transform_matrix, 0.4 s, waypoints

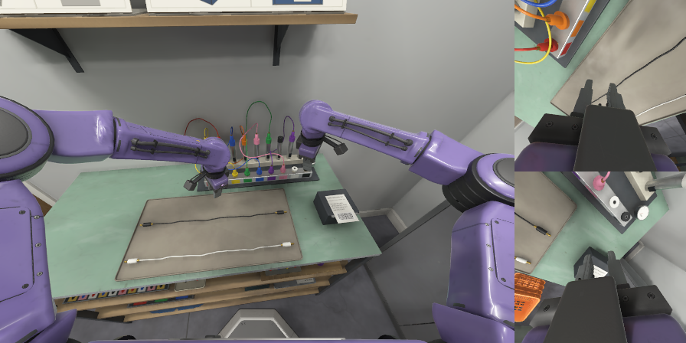R 581 -189 197, 18 -18 -97, 84 -49 24, 28. L 522 157 115, 14 19 -97, -78 -59 -23, 29. Base. Head 0 46. Camera 130 -1 620, 70 0 -72, 0 -100 0
right matrix: 0.515 0.838 0.178 0.581 0.855 -0.487 -0.180 -0.189 -0.064 0.245 -0.967 0.197; gripper: 0.028
left matrix: 0.614 -0.777 0.136 0.522 -0.786 -0.587 0.193 0.157 -0.070 -0.225 -0.972 0.115; gripper: 0.029
base: 0.000 0.000 0.000
head: -0.001 0.801

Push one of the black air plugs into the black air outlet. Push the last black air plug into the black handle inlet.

right matrix: 0.242 0.968 0.066 0.531 0.845 -0.177 -0.505 -0.133 -0.477 0.178 -0.860 0.151
left matrix: 0.373 -0.928 -0.025 0.481 -0.800 -0.335 0.497 0.273 -0.470 -0.166 -0.867 0.111
